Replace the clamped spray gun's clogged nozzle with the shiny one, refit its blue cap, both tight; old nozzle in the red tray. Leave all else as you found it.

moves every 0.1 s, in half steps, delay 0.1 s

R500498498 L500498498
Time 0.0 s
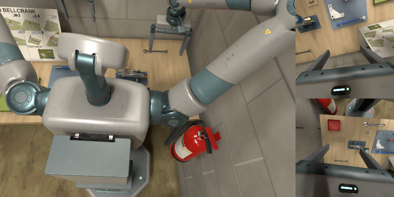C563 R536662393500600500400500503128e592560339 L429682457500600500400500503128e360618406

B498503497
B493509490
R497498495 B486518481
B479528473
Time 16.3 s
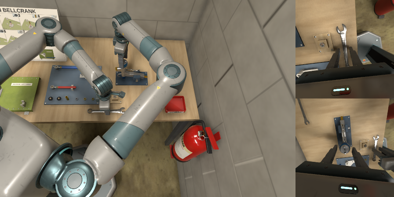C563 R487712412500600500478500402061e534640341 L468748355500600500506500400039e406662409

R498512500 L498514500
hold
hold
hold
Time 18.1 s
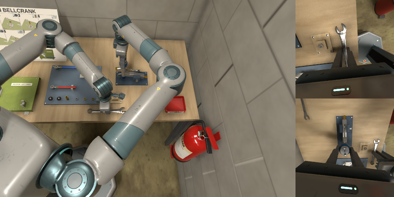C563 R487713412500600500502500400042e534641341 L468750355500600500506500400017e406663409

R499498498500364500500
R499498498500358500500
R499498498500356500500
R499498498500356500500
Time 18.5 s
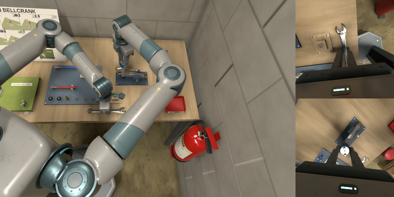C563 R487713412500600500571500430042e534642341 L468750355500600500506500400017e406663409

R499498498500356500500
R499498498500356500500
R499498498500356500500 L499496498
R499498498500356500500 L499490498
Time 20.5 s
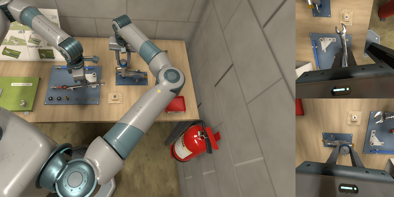C563 R487713412500600500401500489042e534646341 L436713378501600500525500403017e362638420

R498498500500454500500 L445460538
R500498500500478500510 L463472526500492502500
R500498500500494500500 L478484513
R499498498500504500500
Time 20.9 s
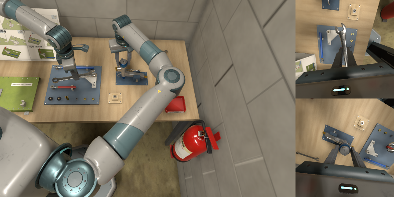C563 R487713412500600500405500470052e534646341 L429707384500600500530500405017e352635419

R499498496500524500500
R499498496500550500500
R501498496500582500500
R500498498500610500500e495496505
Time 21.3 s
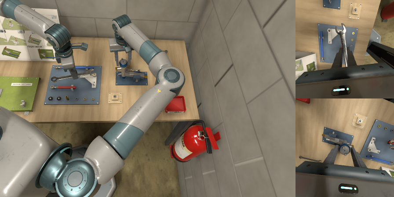C563 R487713412500600500400500493052e534646341 L428707384500600500531500405017e351635419

R499498498500626500500 L500498498
R499498498500634500500
R499500496500638500500
R501498496500638500500
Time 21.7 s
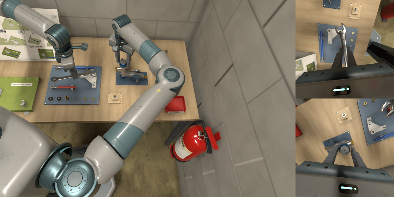C563 R487713412500600500421500561052e534645341 L428707384500600500530500405017e352635419

R501498496500638500500
R500498498500638500500
R499498498500638498500
R499498498500638498500e495496503
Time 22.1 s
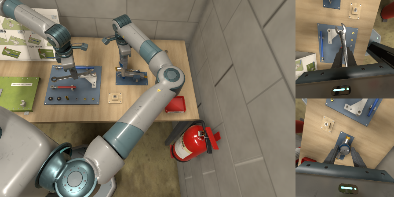C563 R487713412500600499487501599052e534645341 L428707384500600500530500405017e352635419

R499498498500638500500
R500498498502640500500
R501498496502640500500
R501498496500638500500
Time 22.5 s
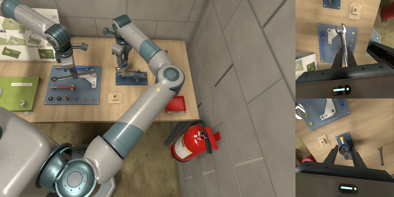C563 R487713412500600500561500579052e534644341 L428707384500600500530500405017e351635419

R501498496500638500500
R500498498500638500500e495494505
R499498498500638500500
R499498498500638500500
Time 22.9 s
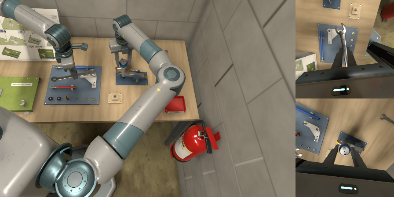C563 R487713412500600499599500513052e534643341 L428707384500600500531500405017e351635419

R499496498500638500500
R500498498500634500500
R500498498500608498500
R501498496500574498460
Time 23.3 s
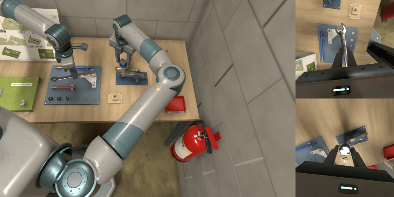C563 R487713412499600500582500443052e534642341 L428707384500600500530500405017e351635419

R499498496500542500460
R499498496500520500460
R499498498500508500490
R499498498500502500490
